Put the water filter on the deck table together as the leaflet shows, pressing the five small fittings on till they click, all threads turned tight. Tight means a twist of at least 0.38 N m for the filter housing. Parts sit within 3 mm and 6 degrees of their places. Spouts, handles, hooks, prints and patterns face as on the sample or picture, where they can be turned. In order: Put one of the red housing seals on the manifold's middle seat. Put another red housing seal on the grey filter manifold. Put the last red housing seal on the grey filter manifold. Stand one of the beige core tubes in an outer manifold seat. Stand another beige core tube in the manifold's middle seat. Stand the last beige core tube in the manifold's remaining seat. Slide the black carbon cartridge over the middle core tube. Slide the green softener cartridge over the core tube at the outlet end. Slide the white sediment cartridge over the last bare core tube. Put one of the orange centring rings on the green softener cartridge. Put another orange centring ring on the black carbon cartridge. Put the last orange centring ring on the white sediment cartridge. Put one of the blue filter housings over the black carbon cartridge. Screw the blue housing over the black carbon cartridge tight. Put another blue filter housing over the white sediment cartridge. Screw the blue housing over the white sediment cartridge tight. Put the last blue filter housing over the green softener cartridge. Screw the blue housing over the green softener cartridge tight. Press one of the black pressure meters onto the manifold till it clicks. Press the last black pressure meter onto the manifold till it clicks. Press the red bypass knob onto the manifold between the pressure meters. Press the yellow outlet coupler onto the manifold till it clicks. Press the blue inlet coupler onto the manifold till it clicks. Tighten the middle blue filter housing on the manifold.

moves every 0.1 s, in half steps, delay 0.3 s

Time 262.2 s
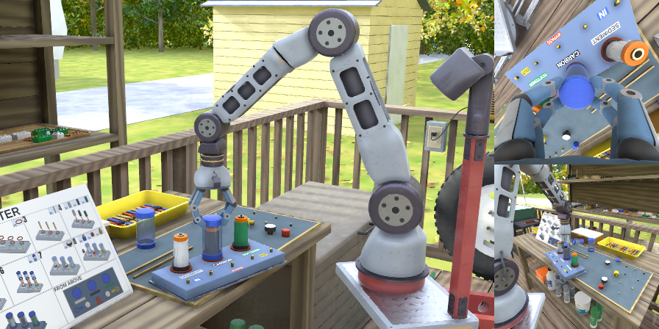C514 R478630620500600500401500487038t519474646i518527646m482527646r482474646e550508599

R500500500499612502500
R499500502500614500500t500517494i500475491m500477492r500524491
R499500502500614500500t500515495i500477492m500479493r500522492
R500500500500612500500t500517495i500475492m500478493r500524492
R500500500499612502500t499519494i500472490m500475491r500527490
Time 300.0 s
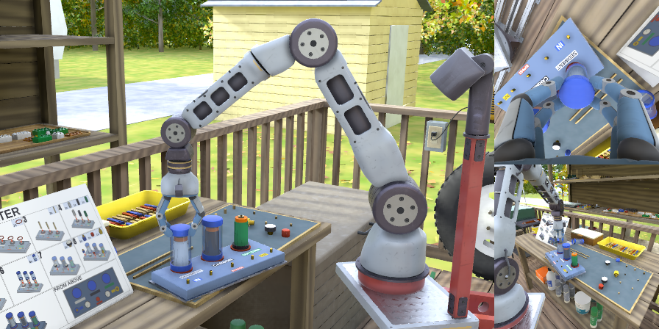C514 R460630601500600500400500498037t519474646i518527646m482526646r482474646e537514593

R498500499498610499500t500516495i500477493m500478493r500521494
R499500502500610500500t500518494i500474491m500475491r500524492
R500500500500610500500t499521492i500471489m500472489r500528489
R500500500500610500500t499523491i500468487m500469488r500531488
R500500500499610502500
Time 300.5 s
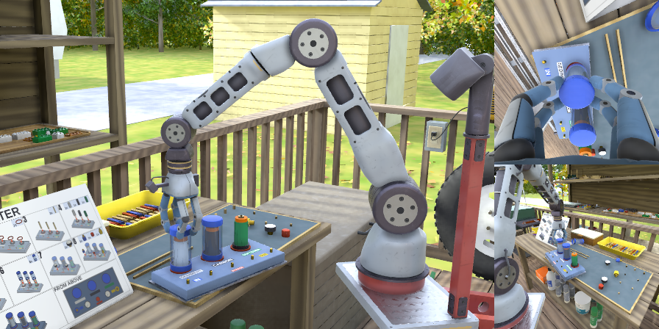C514 R460630601500600500436500577037t519474646i518527646m482527646r482474646e537514593

R499500502500608500500
R500500500500500500500
hold
hold
hold
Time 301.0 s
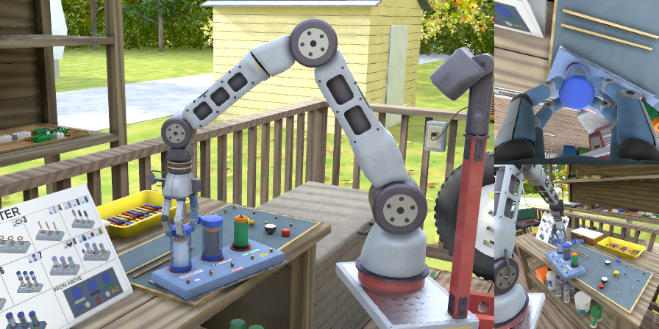C514 R460630601500600500531500595037t519474646i518527646m482527646r482474646e537514593

hold
hold
R500500500500520500500t499524491i500466486m500468487r500532487
R500500500500540500500t499525490i500465485m500467486r500533486
R500500500500550500500m500466486
R500500500500552500500
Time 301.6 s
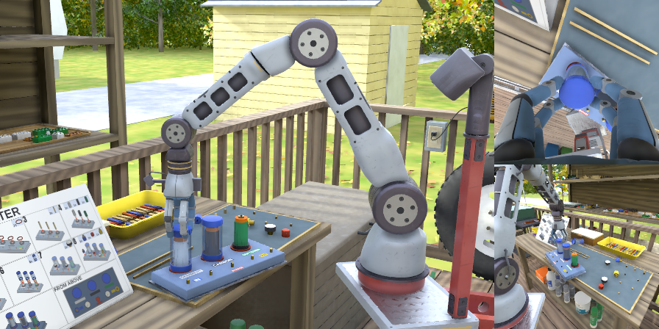C514 R460630601500600500513500599037t519474646i518527646m482526646r482474646e537514593

R500500500500542500500
R500500500500532500500
R500500500500526500500
R500500500500524500500
R500500500500520500500
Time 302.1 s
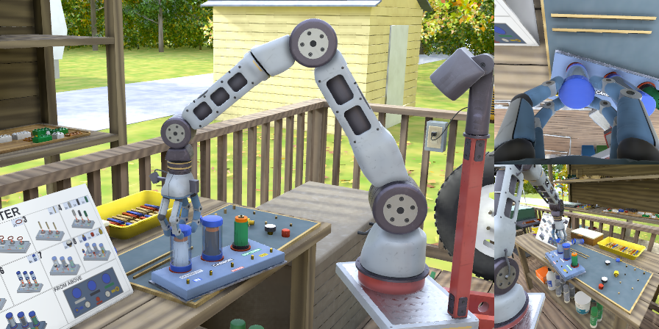C514 R460630601500600500548500588037t519474646i518527646m482527646r482474646e537514593

R500500500500516500500
R500500500500512500500
R500500500500510500500
R500500500500512500500
R500500500500512500500
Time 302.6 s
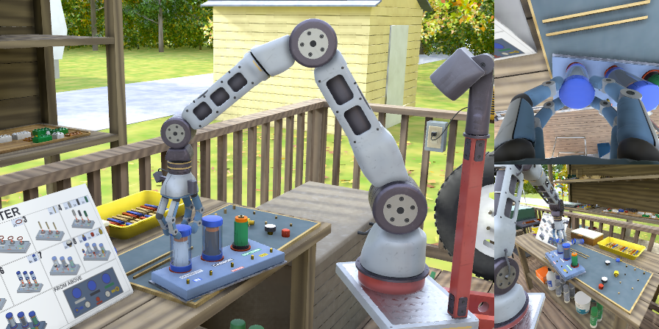C514 R460630601500600500563500578037t519474646i518527646m482527646r482474646e537514593

R499500502499512502500
R499500502499510502500
R500500500500510500500
R500500500500512500500
R500500500500512500500
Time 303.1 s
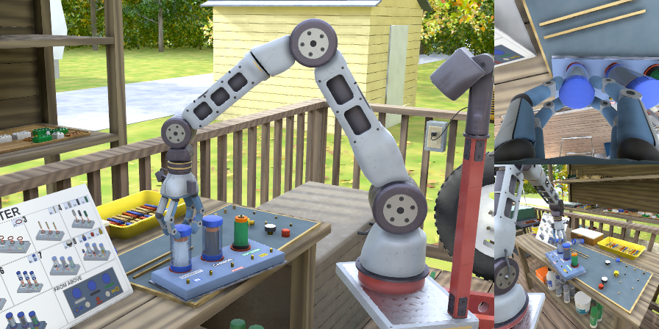C514 R460630601500600500568500573037t519474646i518527646m482527646r482474646e537514593

R500500500500512500500
R500500500500518500500
R500500500500498500500
hold
hold
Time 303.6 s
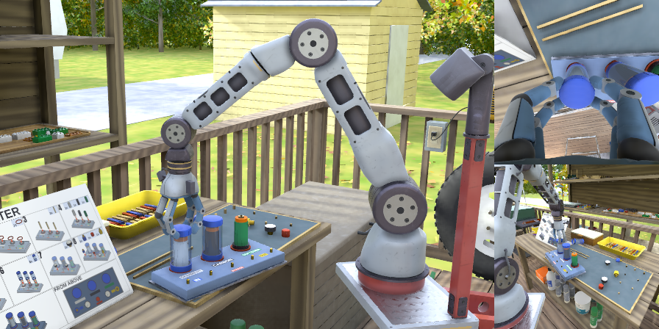C514 R460630601500600500573500569037t518474646i518526646m482527646r482474646e537514593

hold
hold
hold
hold
R500500500500502500500t500514496i500480494m500480494r500519494
R500500500500500500500t500501500i500498500m500498500r500502500
